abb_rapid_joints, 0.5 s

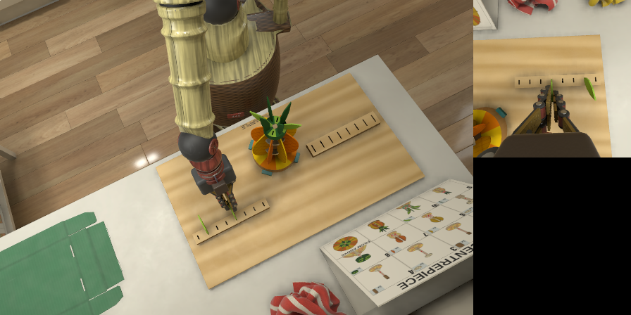R joints 10 7 24 113 23 22 -49, 558 -48 68, 28 10 -96, 33 -94 0, 2. Torso joints 141. Camera 780 29 1028, -34 -4 -94, 12 99 -8
MoveAbsJ [9.6,6.6,24.4,113.0,22.6,22.3,-48.9], vmax, fine, tool0;
g_MoveTo 2.0;
Set_torso [141.2];

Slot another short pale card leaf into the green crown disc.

MoveAbsJ [9.6,5.7,23.4,113.2,21.1,23.9,-47.3], vmax, fine, tool0;
g_MoveTo 0.0;
